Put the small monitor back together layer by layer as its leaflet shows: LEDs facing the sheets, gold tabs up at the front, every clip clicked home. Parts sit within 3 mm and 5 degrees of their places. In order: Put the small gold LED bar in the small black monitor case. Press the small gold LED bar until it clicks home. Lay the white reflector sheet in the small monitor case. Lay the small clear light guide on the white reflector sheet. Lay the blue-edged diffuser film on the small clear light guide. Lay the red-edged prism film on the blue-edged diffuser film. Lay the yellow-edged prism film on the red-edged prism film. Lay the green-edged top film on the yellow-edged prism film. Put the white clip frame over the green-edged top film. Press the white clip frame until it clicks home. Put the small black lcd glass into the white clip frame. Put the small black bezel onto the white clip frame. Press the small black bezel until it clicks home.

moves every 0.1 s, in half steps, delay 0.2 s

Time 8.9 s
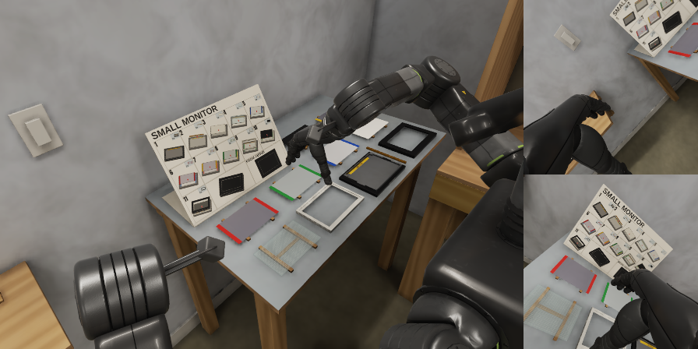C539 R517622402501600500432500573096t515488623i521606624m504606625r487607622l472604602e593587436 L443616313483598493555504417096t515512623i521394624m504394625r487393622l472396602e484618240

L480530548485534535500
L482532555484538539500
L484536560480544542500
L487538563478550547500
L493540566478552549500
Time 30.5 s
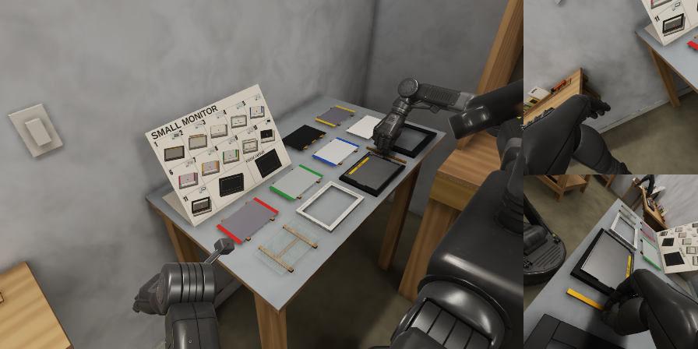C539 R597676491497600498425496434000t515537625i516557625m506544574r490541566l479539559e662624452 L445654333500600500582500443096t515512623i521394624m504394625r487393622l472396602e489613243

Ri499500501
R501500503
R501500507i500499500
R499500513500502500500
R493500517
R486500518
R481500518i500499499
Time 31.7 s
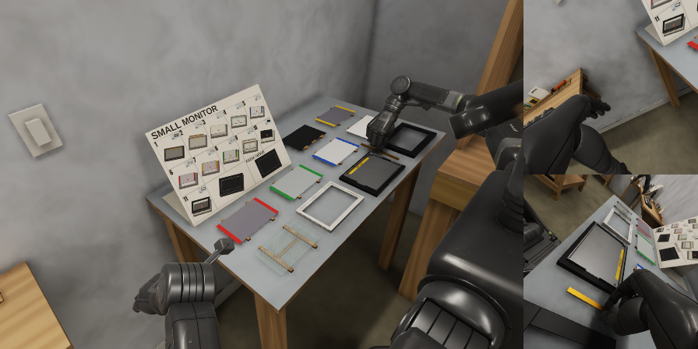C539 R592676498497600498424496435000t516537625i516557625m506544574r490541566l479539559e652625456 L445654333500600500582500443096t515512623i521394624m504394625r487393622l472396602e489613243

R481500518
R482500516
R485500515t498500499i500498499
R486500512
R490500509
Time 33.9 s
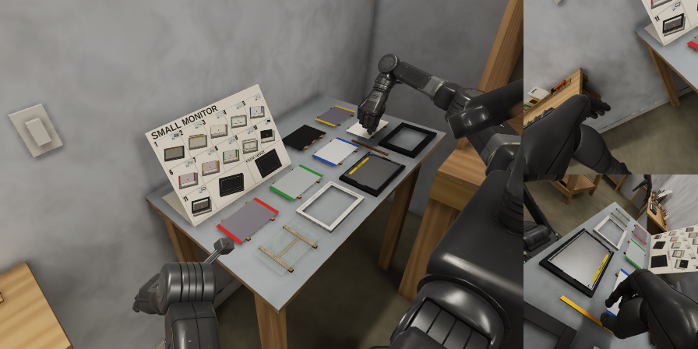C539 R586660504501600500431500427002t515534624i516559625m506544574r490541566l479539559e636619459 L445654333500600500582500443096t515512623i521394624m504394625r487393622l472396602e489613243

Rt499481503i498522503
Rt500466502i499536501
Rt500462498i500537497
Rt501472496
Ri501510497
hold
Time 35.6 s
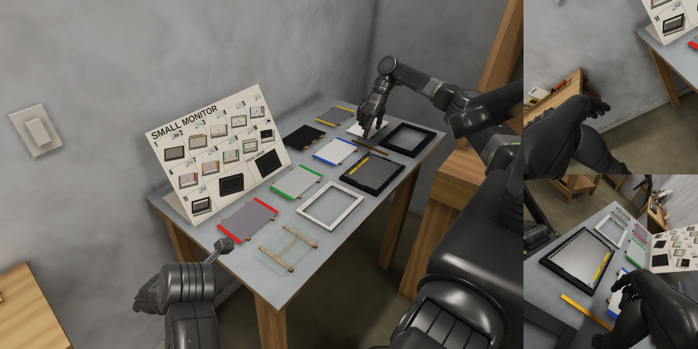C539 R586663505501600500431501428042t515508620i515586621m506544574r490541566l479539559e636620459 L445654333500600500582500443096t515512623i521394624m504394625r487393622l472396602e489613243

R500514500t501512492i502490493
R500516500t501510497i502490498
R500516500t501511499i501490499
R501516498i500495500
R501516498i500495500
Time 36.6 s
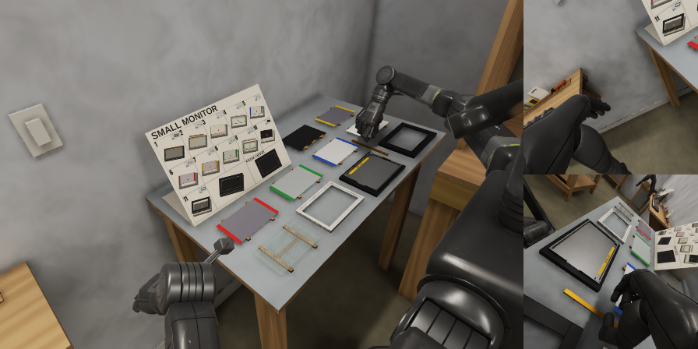C539 R585671505500600500431500428008t517530605i518562607m506543573r490541566l479539559e636624459 L445654333500600500582500443096t515512623i521394624m504394625r487393622l472396602e489613243

R501510498t500501500i500501500m500500501r500500501l500501500e499498502
R501510498t499499501l500500501
R503508499m500500501
R503508499t500499501
R501506498
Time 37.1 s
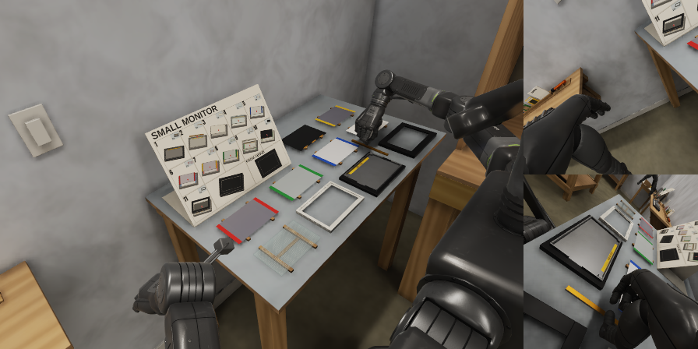C539 R585675505500600500431500428007t517531606i518563607m507543574r490540566l479539560e636624459 L445654333500600500582500443096t515512623i521394624m504394625r487393622l472396602e489613243

R500506500
R501504498
R503504499
R503502499
hold
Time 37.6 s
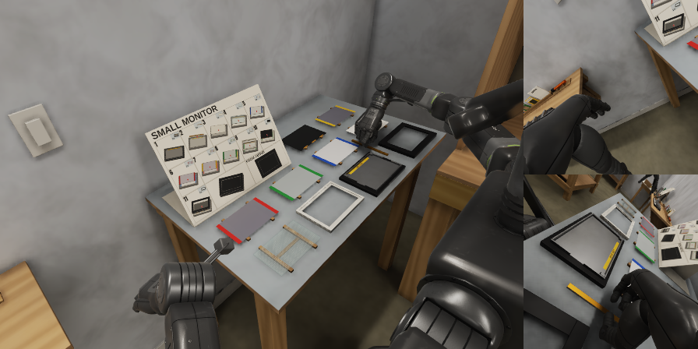C539 R585676505500600500431500427007t518531606i518563607m506543574r490540566l479539560e636625459 L445654333500600500582500443096t515512623i521394624m504394625r487393622l472396602e489613243

hold
R501498498
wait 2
R502500501500502500500
R502504501500504500500
R502506501500506500500
R503508499
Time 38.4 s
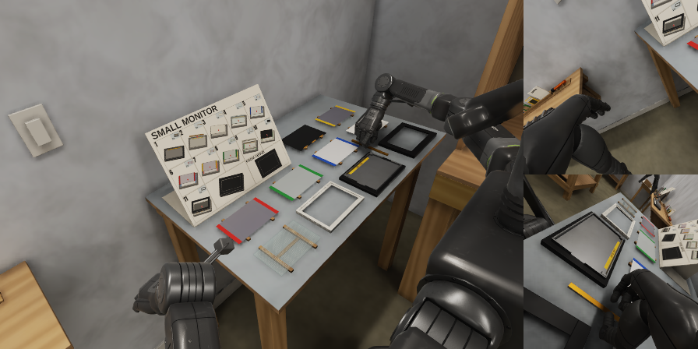C539 R585677505500600500431500428007t518531606i518563607m506543574r490540566l479539560e636626459 L445654333500600500582500443096t515512623i521394624m504394625r487393622l472396602e489613243

R503508499
R503508499
R501506498
R501504498
R501502498
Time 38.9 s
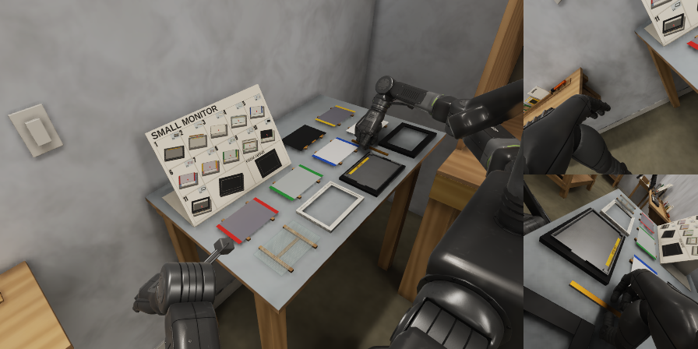C539 R586680505500600500429500430007t518531606i518563607m506543574r490540566l479539560e636627459 L445654333500600500582500443096t515512623i521394624m504394625r487393622l472396602e489613243

R503502499
R501502498
hold
R500500500
R500502500
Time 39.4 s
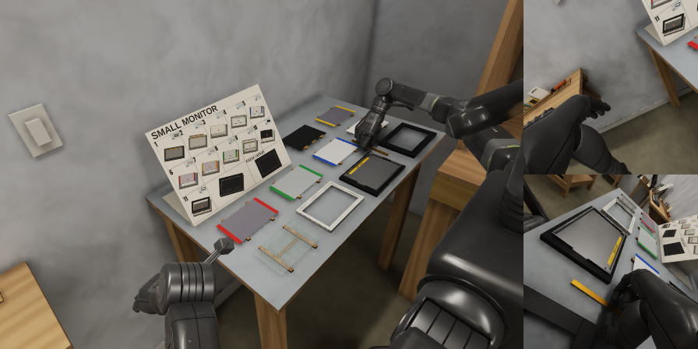C539 R586681505500600500429500430007t518531606i518563607m506543574r490540566l479539560e636627459 L445654333500600500582500443096t515512623i521394624m504394625r487393622l472396602e489613243

Ri500500501
R501498498
hold
hold
hold
Ri499501501
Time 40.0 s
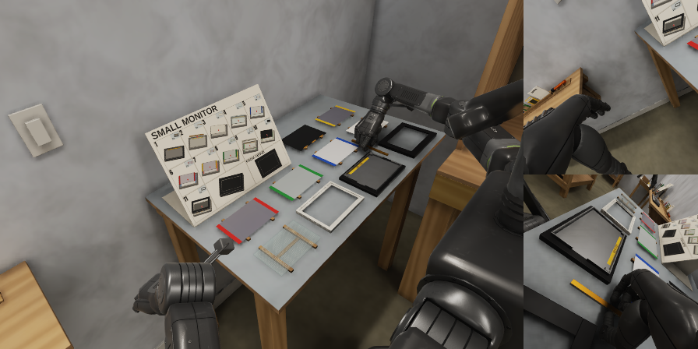C539 R585681505500600500429500430007t518531606i518563608m506543574r490540566l479539560e636627459 L445654333500600500582500443096t515512623i521394624m504394625r487393622l472396602e489613243

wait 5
R502500501
hold
hold
R500498500
hold
hold
hold
Rt500503500i500497500
Rt500505500i501495500
Ri501495500
Ri501495500
Ri501495500
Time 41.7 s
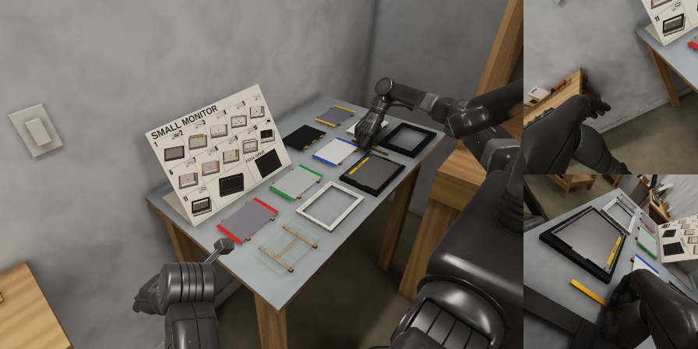C539 R585681505500600500429500430002t518534606i518560608m506543574r490540566l479539560e636627459 L445654333500600500582500443096t515512623i521394624m504394625r487393622l472396602e489613243

Rt500501500i500495500
Rt500498499i500499499
R503500499t500501498i500498498m500500498r500500498l500501498
Rt500503498m500500497r500500497l501500497
Ri500497499m500500497l501500497
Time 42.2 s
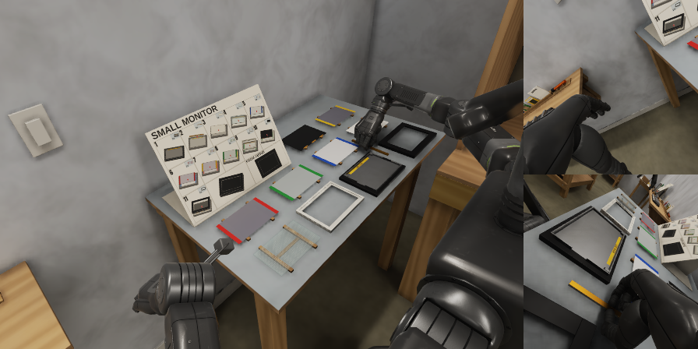C539 R585681505500600500429500430000t518534606i519555607m506543574r490540566l479539559e636627459 L445654333500600500582500443096t515512623i521394624m504394625r487393622l472396602e489613243

Rt500503499m500500497r500500497l501500497
R501494498m500500497r500500497
R501490498t501504499i501497499m500500497l500500498
R501484498m500500497r500500497l500500498
R501478498i501496498m500500497l500501498
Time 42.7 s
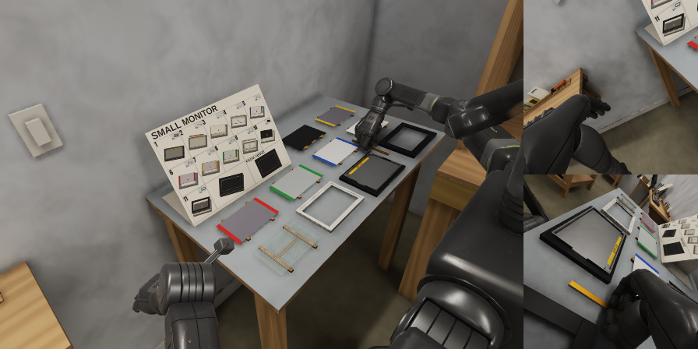C539 R585680505500600500429500430000t518535606i519555608m507544569r491540561l479539555e636627459 L445654333500600500582500443096t515512623i521394624m504394625r487393622l472396602e489613243

R503472499
R503466499m500501498r499501498l500501499
R501460498
R501456498
R501470498
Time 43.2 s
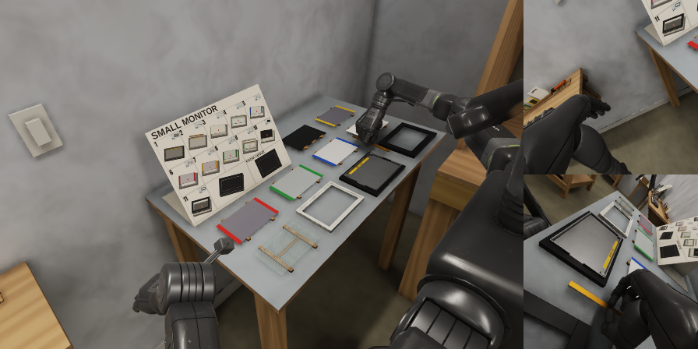C539 R585673505500600500429500430000t518536606i519555608m507544565r490541558l479541553e637625459 L445654333500600500582500443096t515512623i521394624m504394625r487393622l472396602e489613243

R503486499r500502499l500501499
hold
hold
hold
R496490488500514500500
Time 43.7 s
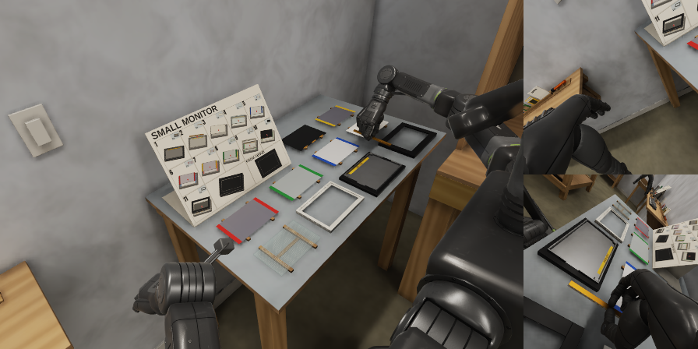C539 R586670505500600500429500430000t518536606i519555608m507545565r490543557l478542552e637623459 L445654333500600500582500443096t515512623i521394624m504394625r487393622l472396602e489613243

R493482475499528502500
R492480468499538502500
R490486468499538502500
R488490471500538504500
R487494473500538504500e561494480
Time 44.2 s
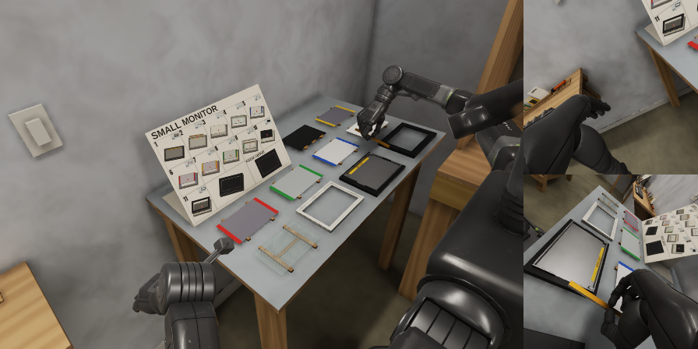C539 R584667500499600500415500447000t518536606i519555608m507545565r490543557l478542552e650623456 L445654333500600500582500443096t515512623i521394624m504394625r487393622l472396602e489613243

R489496474500538504500
R489496474499538502500
R491496475501538503500
R490496476501538503500
R492498477501538503500
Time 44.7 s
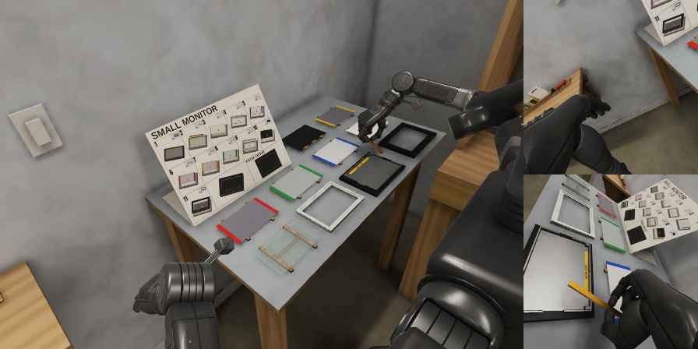C539 R581666494497600501403498477000t518536606i519555608m507545565r490543557l478542552e663622452 L445654333500600500582500443096t515512623i521394624m504394625r487393622l472396602e489613243

R490498476500538504500
R490500476500538504500
R490500476501538503500
R490500476501538503500
R489500476501538503500
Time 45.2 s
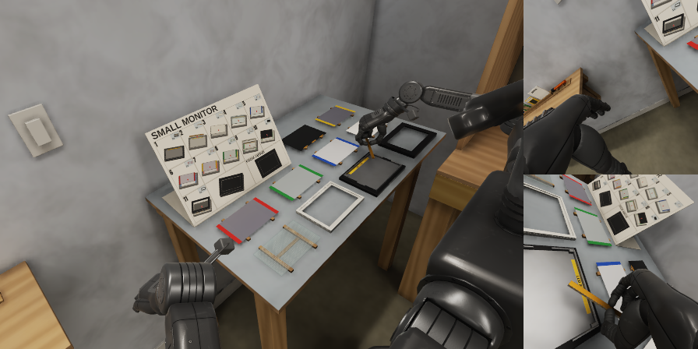C539 R578666487496600504401495513000t518536606i519555608m507545565r490543557l478542552e671622447 L445654333500600500582500443096t515512623i521394624m504394625r487393622l472396602e489613243

R489502476501538503500
R489502476502538501500
R491504475502538501500
R489506474502538501500
R487508473502538501500
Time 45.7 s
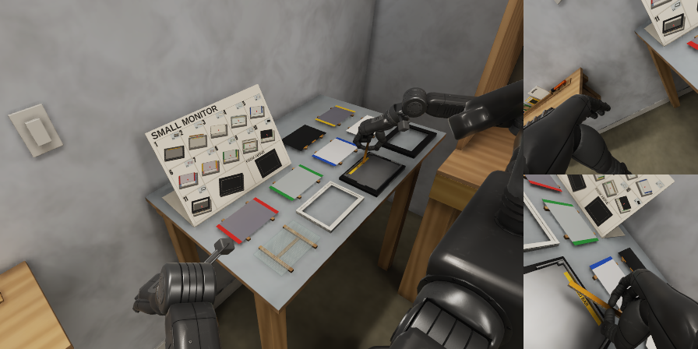C539 R576667482496600506409493541000t518536606i519555608m507545565r490543557l478542552e674622445 L445654333500600500582500443096t515512623i521394624m504394625r487393622l472396602e489613243

R486512472502538501500
R487518475502536501500
R491522479502530501500
R494516489499520502500
hold
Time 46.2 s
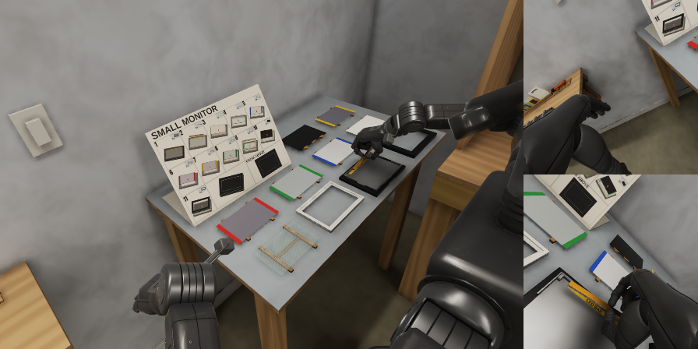C539 R573671475497600510427492568000t518536606i519555608m507545565r490543557l478542552e671623447 L445654333500600500582500443096t515512623i521394624m504394625r487393622l472396602e489613243

R500500500500502500500
hold
hold
R499510497e495494502
R495520496
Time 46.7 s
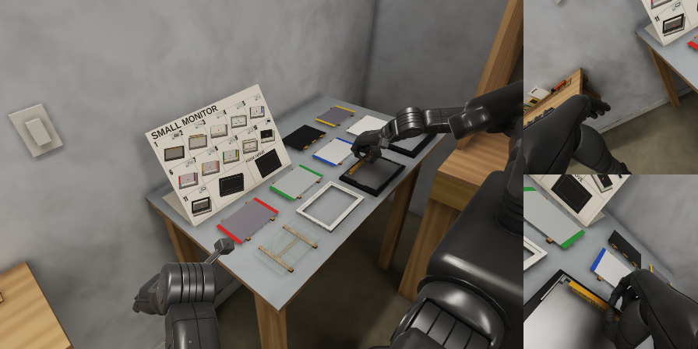C539 R572672475497600509428492569000t518536606i519555608m507545565r490543557l478542552e671623448 L445654333500600500582500443096t515512623i521394624m504394625r487393622l472396602e489613243

R497520497
R498514499
R497506503
R494502504
R490498502
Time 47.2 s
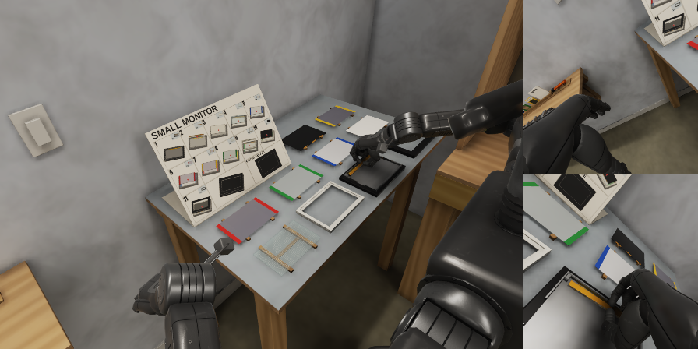C539 R572676475497600509428492569000t518536606i519555608m507545565r490543557l478542552e670623448 L445654333500600500582500443096t515512623i521394624m504394625r487393622l472396602e489613243

R490498502
hold
R498500499t500503499
Rt500501500i500499500
Rt500499500i500501500
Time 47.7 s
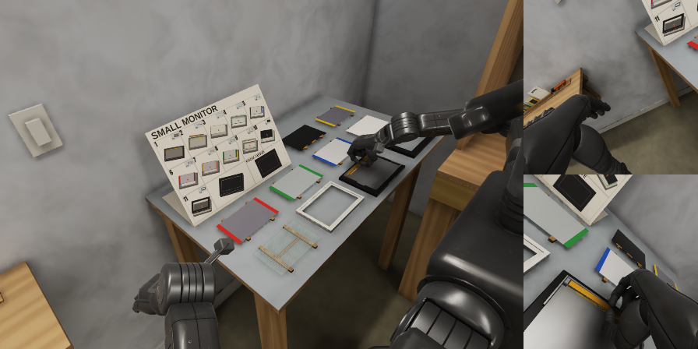C539 R570676475497600509428492569000t518536606i519555608m507545565r490543557l478542552e668623449 L445654333500600500582500443096t515512623i521394624m504394625r487393622l472396602e489613243

Ri500502500
Rt500498500i500502500
Rt500497500i500503500
Ri499504500
Rt500500499
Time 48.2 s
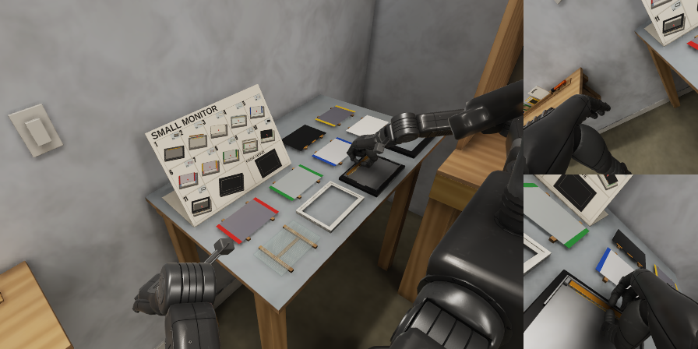C539 R570676475497600509428492569002t518533606i519557608m507545565r490543557l478542552e668623449 L445654333500600500582500443096t515512623i521394624m504394625r487393622l472396602e489613243

Rt500501500
hold
R500496500t500497500i500504500m500499503r500500502l500499501
R500492500t500497500m500499505r500500503l500500503
R500488500m500500506r500498506l501498505
R500482500m500500505r500499504l500499503
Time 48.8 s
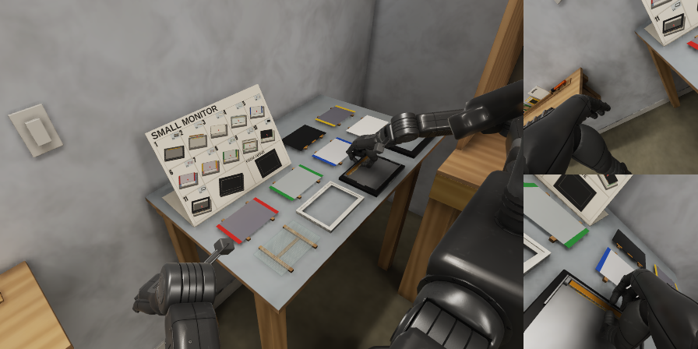C539 R570675475497600509428492569007t518531606i518563608m507544568r490543559l478541553e668623449 L445654333500600500582500443096t515512623i521394624m504394625r487393622l472396602e489613243

R500474500m500500504
R500464500r500500502l500500502
R502460501
R502472501r500500502
R503488499r500499501l501500501
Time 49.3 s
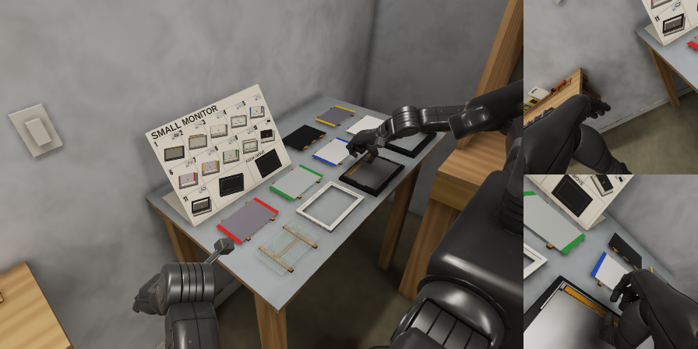C539 R570669475497600509428491569008t518531606i518563608m507544574r490541564l478540558e668622449 L445654333500600500582500443096t515512623i521394624m504394625r487393622l472396602e489613243

R500496500r500499501l501500501
Rr500499501
Rl500499501
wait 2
R500500500
Ri499500500
R501500503
hold
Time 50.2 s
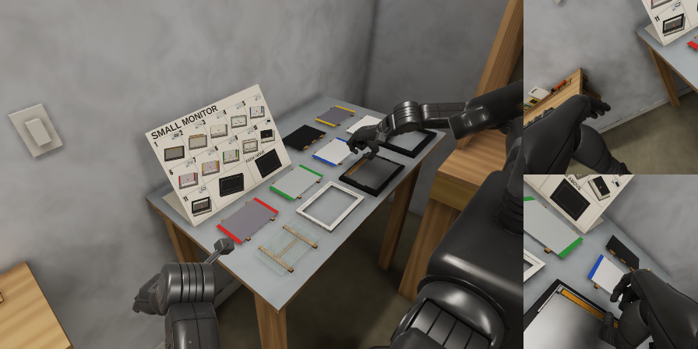C539 R570667475497600509428492569008t518531606i518563608m507544574r490540566l478539560e668622449 L445654333500600500582500443096t515512623i521394624m504394625r487393622l472396602e489613243

hold
hold
Rt500499502i500503502m499500502
Rt500487511i498518507m499502508r500499505l501500501
Rt499463515i499540508m498525534r498509529l501500515
Rt498447505i501552500m498565538r496545547l497521541
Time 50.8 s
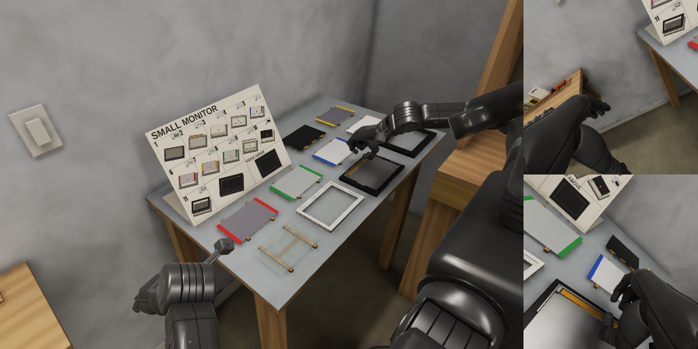C539 R570667476497600509428492569015t518527610i517570611m506544577r490540567l479539560e668622449 L445654333500600500582500443096t515512623i521394624m504394625r487393622l472396602e489613243

Rt497451490i505543492m499579521r496580534l490561539
Rt498469485i505526491m500556501r498574509l490583506
Rm500524494r502546490l492560485
Ri501504498m500510496r502519491l499527481
Rm500506497l501508491
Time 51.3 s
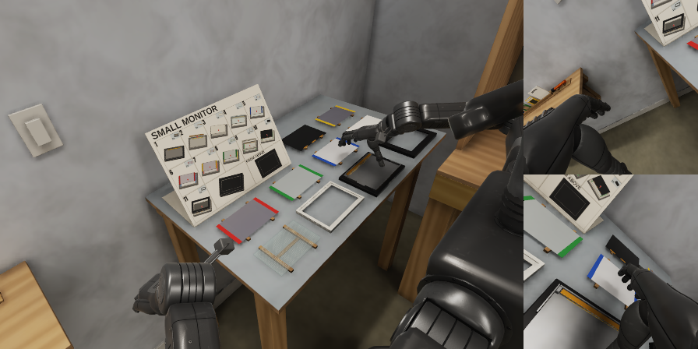C539 R570667476497600509428492569096t515464607i521629608m504626611r487626607l468620590e668622449 L445654333500600500582500443096t515512623i521394624m504394625r487393622l472396602e489613243

R496498505t500507507i500493506m500495505r500495505l504494506
R486500513501500503500t500512509i500487510m500488510r500488510l503489511
R475498522500498504500t500511509i500487510m500487510r500488510l502488510
R470498531498498506500t500509505i500487508m500487508r500488508l500490508
R467496532t500505503i500489507m500489507r500488507
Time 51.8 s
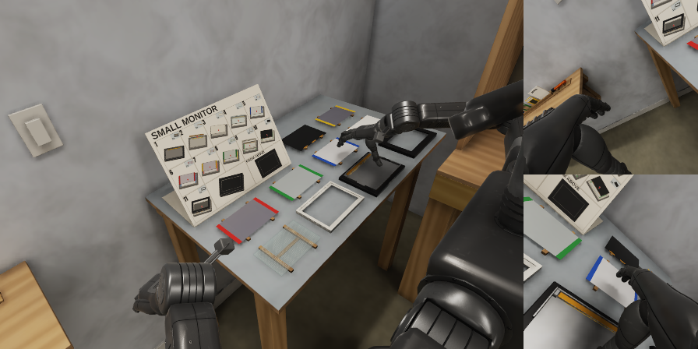C539 R566667479495599509428490569096t515475616i521617618m504617619r488618615l473609599e666622450 L445654333500600500582500443096t515512623i521394624m504394625r487393622l472396602e489613243

R469500528498500504500t500504502i500495503m500495503r500494503
R475502522498500504500t500504502i500496503m500496502r500496502
R483506515498500504500t500506503
R490506509t501500500i500497502
Rt500503501i500495502m500497501
